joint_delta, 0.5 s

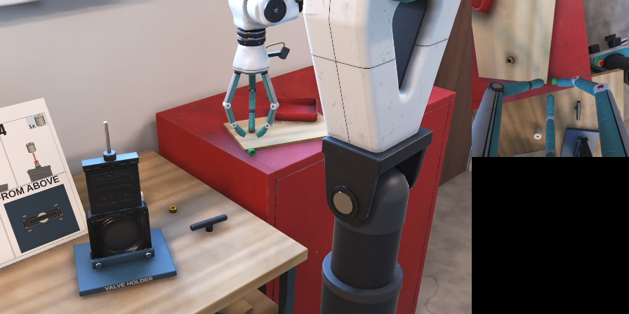R joints 75 57 -96 127 72 -81 -61, 452 -208 160, 0 0 -100, -68 74 0, 27, tips 0 -20 199, 18 10 199, -17 10 199. Torso joints 499. Camera -363 602 691, 65 -61 -46, -69 -73 -1

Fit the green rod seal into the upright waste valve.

R488496497505486504541501t500500500i500500500m500500500
